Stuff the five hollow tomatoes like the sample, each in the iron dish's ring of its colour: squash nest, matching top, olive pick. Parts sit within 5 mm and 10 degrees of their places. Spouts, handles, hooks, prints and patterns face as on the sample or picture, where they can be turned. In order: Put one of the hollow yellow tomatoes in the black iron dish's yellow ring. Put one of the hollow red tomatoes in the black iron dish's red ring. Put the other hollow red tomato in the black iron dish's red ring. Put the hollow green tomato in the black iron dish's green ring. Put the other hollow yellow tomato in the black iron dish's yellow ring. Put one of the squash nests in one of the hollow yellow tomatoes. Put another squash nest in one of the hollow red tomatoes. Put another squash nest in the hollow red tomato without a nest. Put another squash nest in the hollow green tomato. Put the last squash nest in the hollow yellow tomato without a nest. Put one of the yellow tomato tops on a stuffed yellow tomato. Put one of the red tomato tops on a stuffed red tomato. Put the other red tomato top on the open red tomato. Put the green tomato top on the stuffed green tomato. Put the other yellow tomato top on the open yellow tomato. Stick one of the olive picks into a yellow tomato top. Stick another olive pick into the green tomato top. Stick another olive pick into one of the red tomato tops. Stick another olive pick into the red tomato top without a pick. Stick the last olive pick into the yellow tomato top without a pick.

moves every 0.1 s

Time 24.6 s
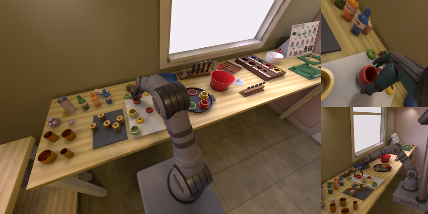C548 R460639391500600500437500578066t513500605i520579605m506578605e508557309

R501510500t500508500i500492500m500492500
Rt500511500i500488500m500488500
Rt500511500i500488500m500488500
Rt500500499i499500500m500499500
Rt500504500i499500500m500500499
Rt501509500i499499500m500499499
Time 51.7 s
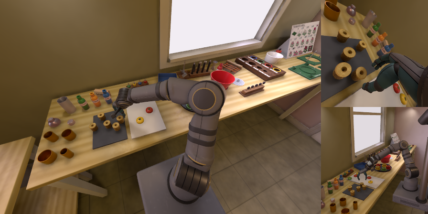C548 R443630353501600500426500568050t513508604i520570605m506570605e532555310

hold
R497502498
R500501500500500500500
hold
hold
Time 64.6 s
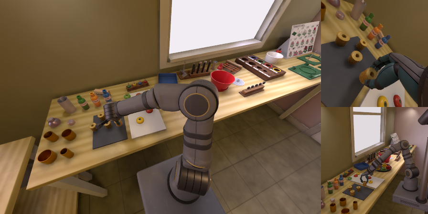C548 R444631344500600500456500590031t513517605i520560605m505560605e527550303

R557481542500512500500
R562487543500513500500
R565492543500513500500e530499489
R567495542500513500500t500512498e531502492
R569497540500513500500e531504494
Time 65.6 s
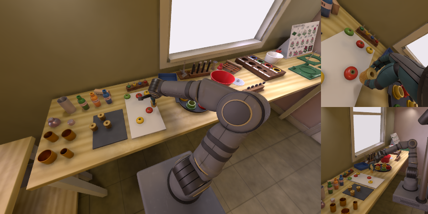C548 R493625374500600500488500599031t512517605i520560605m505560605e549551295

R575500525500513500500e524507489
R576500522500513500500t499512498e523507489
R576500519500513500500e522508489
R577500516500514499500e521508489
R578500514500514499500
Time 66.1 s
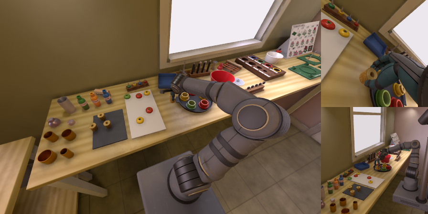C548 R522625383499600500506500600031t511517605i520560605m505560605e558554291

R578500511500514499500
R578500509500514500500
R578500506500513500500
R577501504500513500500e519511490
R575502501500513499500e518511491
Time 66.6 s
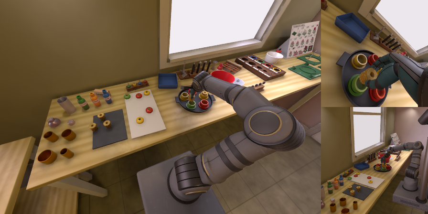C548 R552625387499600500524501597031t511517605i520560605m505560605e565558287

R569505499500512499500
R555508498500510499500
R540511498500507499500
R523509499
hold
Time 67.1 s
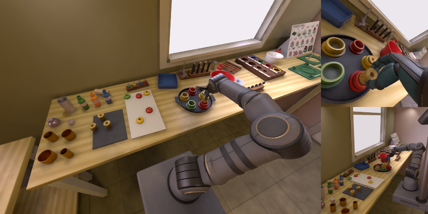C548 R572628386500600500536500593031t511517605i520560605m505560605e570561285

hold
Rt502512498
hold
hold
hold
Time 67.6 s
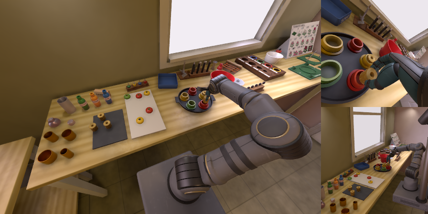C548 R573629386500600500536500593031t512517605i520560605m505560605e570561285

hold
R499499501
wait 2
R499502502
R498507503
R498518503
R499526502
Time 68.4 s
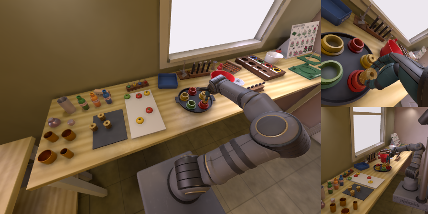C548 R573630387500600500536500593031t512517605i520560605m505560605e570562287

R500526501
R499520500
hold
Rt500509498i500496499m500496499
Rt500503500i500499500m500499500
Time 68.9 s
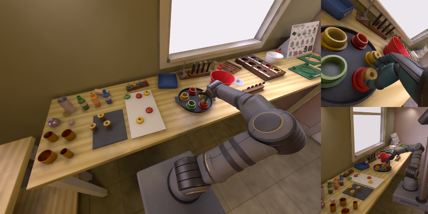C548 R573638387500600500536500593031t512516605i520560605m505560605e571563289

Rt500499500i500501500m500501500
R500500501t500499500i500501500m500501500
Rt500498500i500502500m500502500
Rt500498500i500503500m500502500
Rt500496500i500505500m500505500
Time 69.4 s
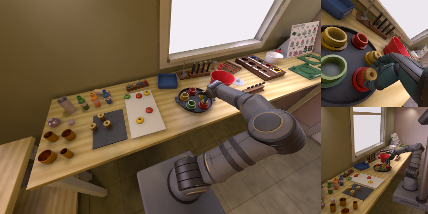C548 R573638387500600500536500593037t512513605i520563606m505563606e571563289

Rt501498500m500504500
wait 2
Rt500499500i500502500m500502500
R500496500t500496500i500504500m500504500
R499491500
R493484500500499500500
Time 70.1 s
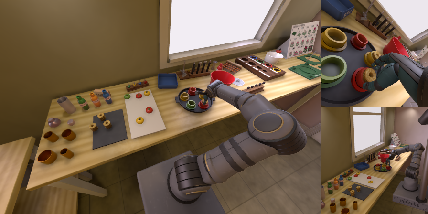C548 R573636387500600500536500593048t512509605i520570606m505570606e571562288

R484479500500496500500
R467478500500492500500
R451480498500488500500
R437486497500485500500
R430491495500483500500e490493500
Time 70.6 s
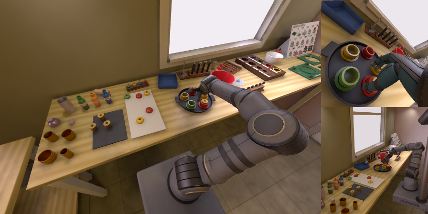C548 R557629386501600500524500597049t512508605i520570605m505570606e568559287

R426496494500482501500e491494503
R424498492500482501500e491496506
R424499491500482501500e490495509
R424500489500481500500e489495511
R424500488500481500500e488495513
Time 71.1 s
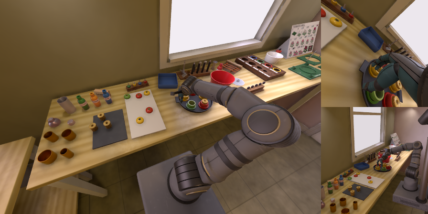C548 R529628383500600500500500600049t512508605i520570605m505570606e564557289

R424500486500481500500e487496514
R425500484499481500500e486496516
R425500483499482501500e485497517
R426500482499482501500e483497519
R426500481500482501500e481497520
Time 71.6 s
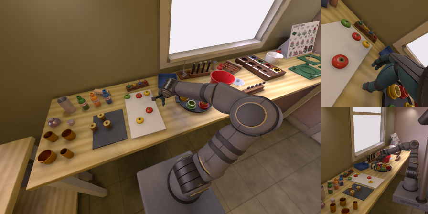C548 R500628376500600500476500597049t512508605i520570605m505570606e558555295

R427500479500481500500e479498520
R427500477500481500500e478498521
R427500476500481500500e476500522
R428500475500482501500e474501523
R428499473500482501500e473502523
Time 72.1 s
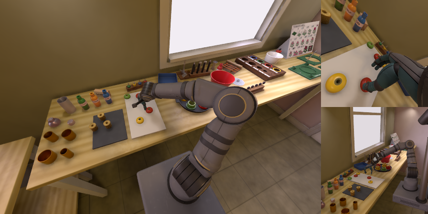C548 R472628367501600500453500588049t512508605i520570605m505570606e549554303

R429499472500482501500
R430499470500481501500
R430500469500481500500
R431500468500481500500
R432501467500482500500
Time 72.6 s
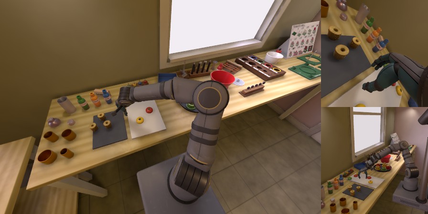C548 R448628356501600500434500575049t512508605i520570605m505570606e536556312

R436503467500483501500
R442505469500484501500
R454508475500487501500
R467510481500490500500
R481508489
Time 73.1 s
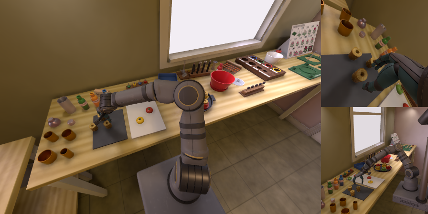C548 R426631345500600500420500560049t512508605i520570605m505570606e524561319

hold
hold
hold
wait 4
R502500500
hold
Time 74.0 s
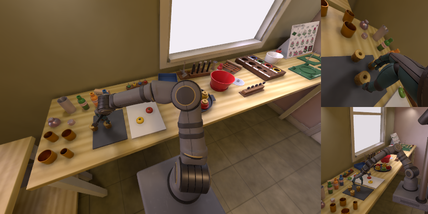C548 R425632344500600500419500559049t512508605i520570605m505570606e522562319

hold
R501499501
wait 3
R501505500
R501511499
R501517499
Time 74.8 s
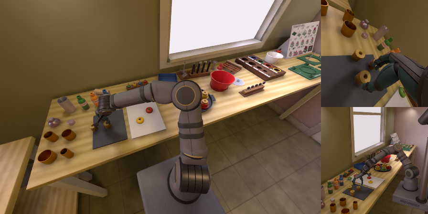C548 R425633344500600500419500559049t512508605i520570605m505570606e522562319

R501519500
R501517500
R500513500t500502500i500497500m500497500
R500508500t500508500i500492500m500491500
R500505501t500511500i500488500m500488500
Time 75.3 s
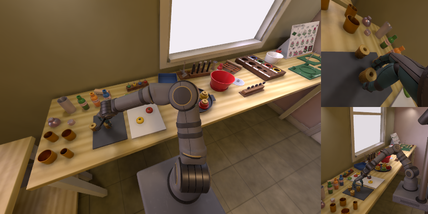C548 R425639343500600500419500559044t512511605i520567606m505567606e520563320

Rt500511500i500488500m500488500
Rt500510500i500494500m500494500
R501500500t501503499i499498499m500499499
R501500500t501508498i499497499m500498498
R501497500t501512497i499495498m500495497
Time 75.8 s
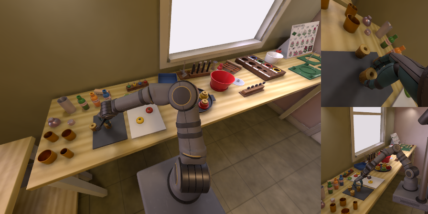C548 R425640344500600500419500559031t512516605i520560606m505560606e520563320

R501491501
R505482503500501500500t501512498i499493499m500494499
R511475506500503501500m500494499
R524471513500506501500
R539471521500509500500e533488487
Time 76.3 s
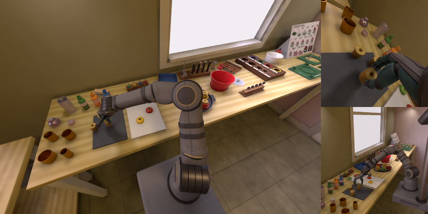C548 R428633345500600500421500561030t512517605i520560606m505559605e524561318

R552475528500512500500
R560480533500514500500
R565487535500515500500
R567491536500516499500
R567495536499516499500e536496481
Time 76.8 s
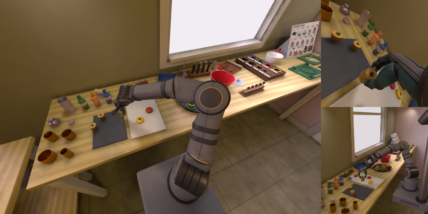C548 R449626357499600501433499574030t512516605i520560606m505559605e539556311

R568497536499516499500e534499483
R568499536500516500500e532502485
R568499537500517500500e530502485
R568500537500517500500e526503486
R568500537500516499500e523504488
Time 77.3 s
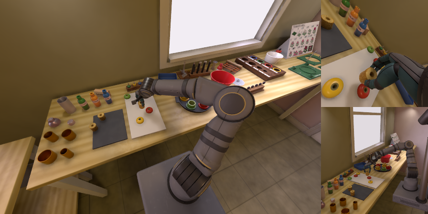C548 R475625371500600500450500587030t512516605i520560606m505559605e551557305

R568500536500516499500e521505490
R567500536500516499500e520506492
R567499537500517500500
R567500537500516500500
R568500537500517500500
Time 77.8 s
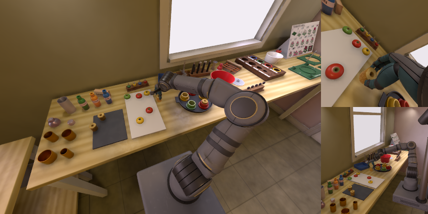C548 R500625386500600500470500595030t512516605i520560606m505559605e559559303

R568500536500516500500
R568500536500516500500
R567500536500516499500
R567500537500516499500
R567500537500517499500e510517513
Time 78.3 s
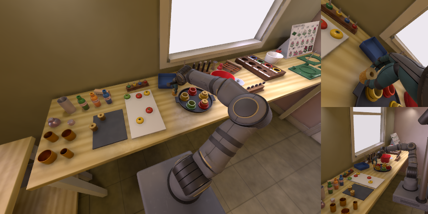C548 R526625400500600499491501600030t512516605i520560606m505559605e563563304

R567500537501517500500
R567501536501516499500
R564503534501515499500
R559505531500514499500
R546509525500511499500
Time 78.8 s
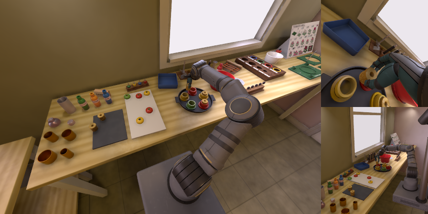C548 R551626414500600500512500599030t512516605i520560606m505559605e566571311

R533511518500508500500
R519509510
R510505505501503500500
hold
hold
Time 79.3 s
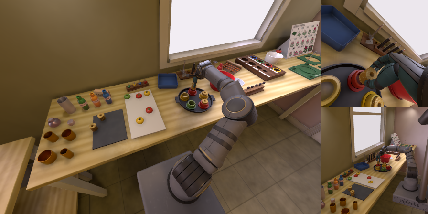C548 R559629418500600500519500598030t512516605i520560606m505559605e567575314

hold
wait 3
R498500500
hold
hold
hold
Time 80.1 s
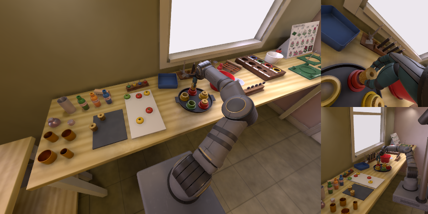C548 R559629418500600500520500598030t512516605i520560606m505559605e567575314

hold
R500506501
R500513501
R500520501
R500523501
R500520500
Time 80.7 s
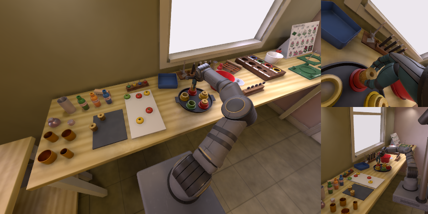C548 R559634419500600500520500598030t512516605i520560606m505559605e567577315

R500515500
hold
Rt500509499i500495499m500496499
Rt500503500i500498500m500499500
Rt500499500i500501500m500501500
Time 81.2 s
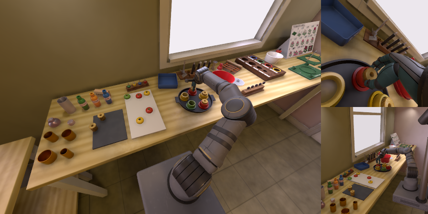C548 R559638419500600500520500598031t512516605i520560606m505559606e567578315

Ri500502500m500501500
Rt500499500i500502500m500502500
Rt500498500i500503500m500503500
Rt500496500i499506500m500505500
Rt501498500i500504500
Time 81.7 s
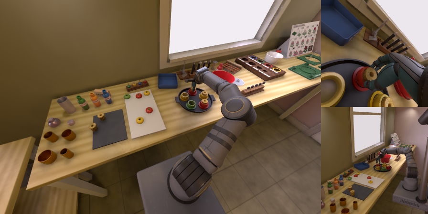C548 R559638419500600500520500598038t512513605i520564606m505564606e567578315

hold
hold
hold
R499500501e507510501
Re513520500
Re518529501
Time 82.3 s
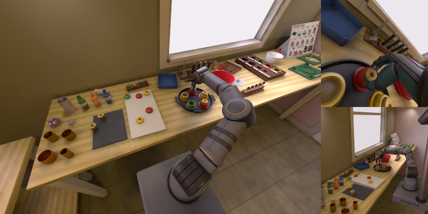C548 R559638419500600500519500598041t513512605i520566606m505566606e569580316

R501500500500500500500e519535501
Re518538501
R501498500t500497499i500504499m500504499e514534502
R501494500e508522502
R498488499t500497500e503508500
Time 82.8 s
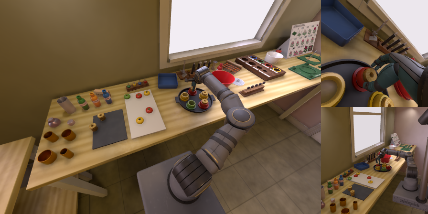C548 R559637419500600500519500598047t513510604i520569605m505569605e575592316

R492481496500498500500e500497499
R479477492500495500500e499491498
R462478485500492500500e500488495
R447482479500489500500e501487492
R436488474500486500500e500488494
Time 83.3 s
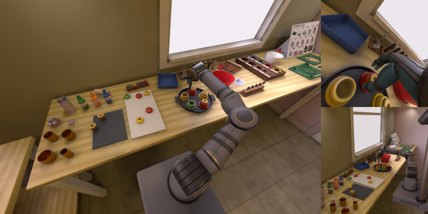C548 R548629414500600500511500599049t513508605i520570605m505570605e575590315

R431493472500485500500e499490496
R428497471499484500500e497492499
R427498471499484500500e494493503
R427500470499484500500e492494506
R427500470500484500500e489494509
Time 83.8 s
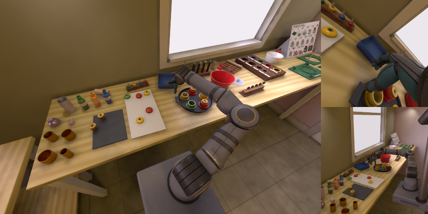C548 R520628403500600500490500600049t513508605i520570605m505570605e574586314

R427500470500484500500e487494511
R428500471500484500500e484495514
R428500471499484501500e481495516
R428500471499484501500e477496519
R427500470499484501500e474496520
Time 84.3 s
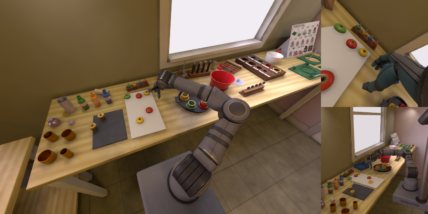C548 R493628391500600500469500595049t513508605i520570605m505570605e567584320

R427499470500484500500e471496521
R427499470500484500500e468497521
R428500471500484500500e464498521
R428500471500484501500e461499521
R428500471500484501500e458500520
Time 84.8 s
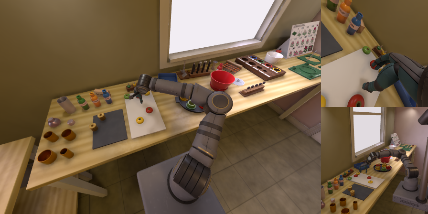C548 R465628380500600500450500587049t513508605i520570605m505570605e555582328

R427499471500484501500e454501519
R428500471500484500500e451502517
R428500470500484500500e448504515
R428500470500484500500
R428500470500484501500
